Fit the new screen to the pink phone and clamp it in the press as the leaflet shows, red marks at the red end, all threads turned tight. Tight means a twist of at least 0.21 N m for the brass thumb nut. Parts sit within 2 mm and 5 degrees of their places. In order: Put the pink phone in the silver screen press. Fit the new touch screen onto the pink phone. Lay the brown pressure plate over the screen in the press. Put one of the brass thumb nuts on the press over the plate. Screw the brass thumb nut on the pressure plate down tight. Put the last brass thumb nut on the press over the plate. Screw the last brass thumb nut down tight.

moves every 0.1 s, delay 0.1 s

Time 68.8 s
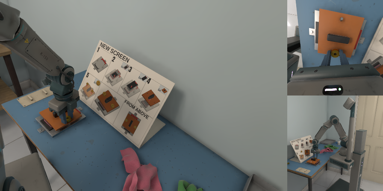C540 R446658387500600500546500589027e426530335

R500500500500501500490
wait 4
R500500500500500500515
hold
hold
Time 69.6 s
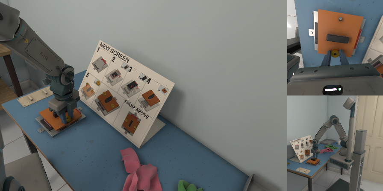C540 R446658387500600500547500588035e425530335

hold
R500494501
R500483503500501500500
R497475512
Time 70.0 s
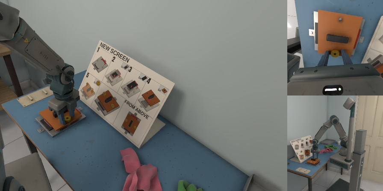C540 R446656387500600500548501588042e425530334

R492474525500501500500
R486479540500501500500e487509509
R482484550500502500500
R480489554500502500500
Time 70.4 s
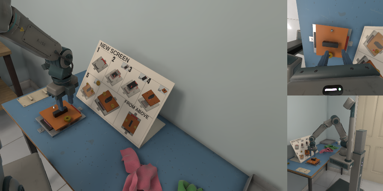C540 R442647399500600500549500587042e423530333

R481493556500502500500
R482497557500502500500
R484501558501502500500
R487504559501502500540
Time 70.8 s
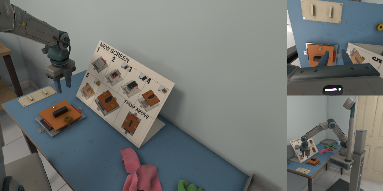C540 R434644421500600499552501586042e418540345

R492507559501503500540
R498511558500503500540
R505516557501502500532
R514521552
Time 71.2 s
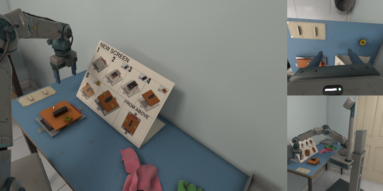C540 R430648445500600499555501584098e418558360

R523524545501501500500
R526524533
R524521521501501501500
R517514510
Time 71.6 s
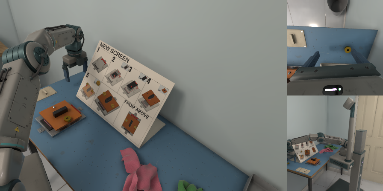C540 R438657461501600499556500583107e428581374

R509507504
hold
hold
hold
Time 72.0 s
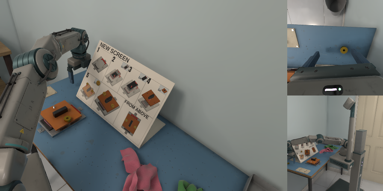C540 R441660463500600500556500583107e433587376

R501507501
R501513501
R501516501
R500511500
R500507500
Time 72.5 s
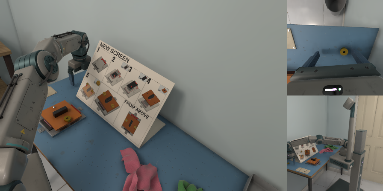C540 R442664463500600500556500583107e433589377

hold
hold
hold
hold
hold
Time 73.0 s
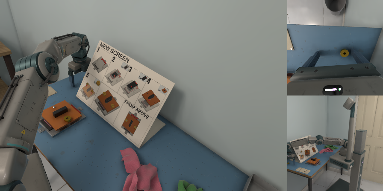C540 R442666463500600500556500583107e433591377

R500499499500501499460
R500499499500501499460
R500500500500500500460
R501501500500500500460
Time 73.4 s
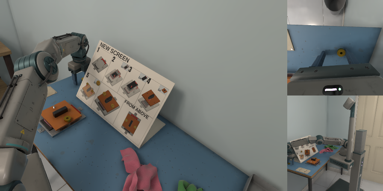C540 R442665463501600500557500582062e432590377

R501500500500500500471
hold
hold
R500500500
R497497499500498500492
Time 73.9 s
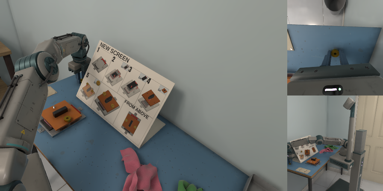C540 R442666463500600500557500582026e433590377

R493490497500494500500
R486486495501484500500
R480487492500470500500
R475490489500457500500
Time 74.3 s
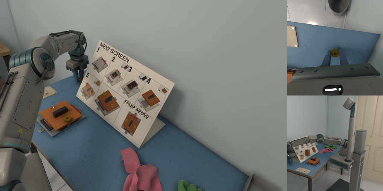C540 R438662462500600501544499590025e431587376

R474490488500447500500e483477490
R474489485500442500500e485474489
R477490483500441499500
R481490482500441499500
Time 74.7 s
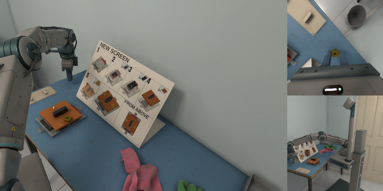C540 R428658457500600501472499596025e424577372

R483491481499440499500
R485491481499440499500
R488492480499440499500
R490492478500441500500
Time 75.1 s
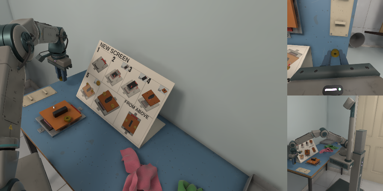C540 R421655449501600500410500544025e423566367

R492493478500440500500
R494493478500440500500
R496493478499440499500
R498494477499441499500
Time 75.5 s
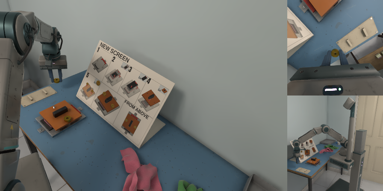C540 R418652440500600501407500463025e428556362

R499495476500441499500e514481487
R500496476500440500500e515482486
R501495476500440500500
R504496476499440499500
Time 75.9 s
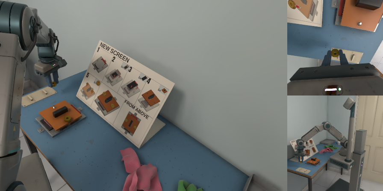C540 R418650431500600501465501406025e434548356

R505497475499441499500
R505498475499441500500
R507498475500440500500
R508499474500440500500
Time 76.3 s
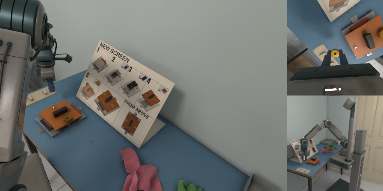C540 R420649421500600500546500411025e442542352

R509500472500440500500
R510502471499441499500
R512505471499443499500e521491487
R511509475499450500500e518495491
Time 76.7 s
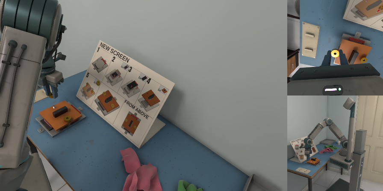C540 R424649410501600500597500474025e452538346

R508513482500462500500
R504512490500476500500
R501507496
hold
